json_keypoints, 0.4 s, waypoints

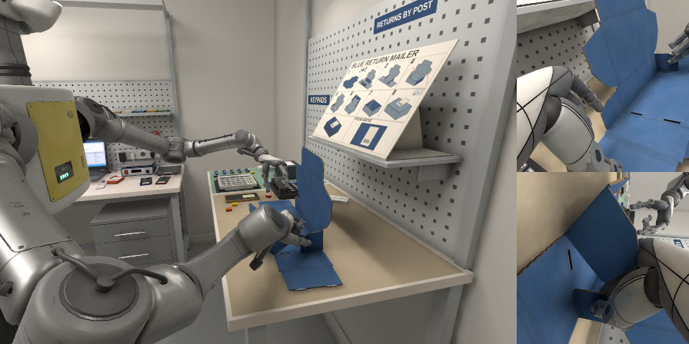R 713 -124 41, 81 8 -58, -5 100 7, 0, tips 17 43 133, 18 55 136, 7 49 67, -11 47 60. L 724 204 84, 1 -45 -90, -69 65 -33, 49, tips 11 -5 134, 16 -94 135, 6 -47 80, -11 -43 72. Base. Camera 453 -728 425, 20 94 -28, 98 -21 -2
{"right": {"points": [615.8, -133.9, 111.3, 713.1, -134.0, 40.4, 712.1, -114.1, 41.8], "thumb": [17.4, 43.0, 133.1], "index": [17.9, 55.5, 135.6], "middle": [6.6, 49.0, 67.4], "ring": [-10.7, 46.9, 60.3]}, "left": {"points": [723.0, 257.8, 191.9, 700.5, 226.7, 73.1, 747.9, 181.9, 95.9], "thumb": [11.1, -4.9, 133.8], "index": [16.4, -93.7, 135.4], "middle": [6.4, -46.8, 80.3], "ring": [-10.9, -43.4, 71.6]}, "base": [0.0, 0.0, 0.000]}

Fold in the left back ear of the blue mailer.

{"right": {"points": [616.9, -135.1, 101.0, 713.3, -135.8, 28.8, 712.4, -115.9, 30.1], "thumb": [20.4, 70.5, 120.6], "index": [24.0, 25.0, 119.3], "middle": [6.6, 48.6, 67.7], "ring": [-10.7, 46.2, 60.7]}, "left": {"points": [750.1, 252.7, 189.6, 722.4, 204.0, 79.6, 771.6, 177.5, 94.2], "thumb": [12.6, -13.0, 133.7], "index": [16.4, -85.4, 135.4], "middle": [6.4, -46.9, 80.3], "ring": [-10.9, -43.0, 71.3]}, "base": [0.0, 0.1, 0.000]}
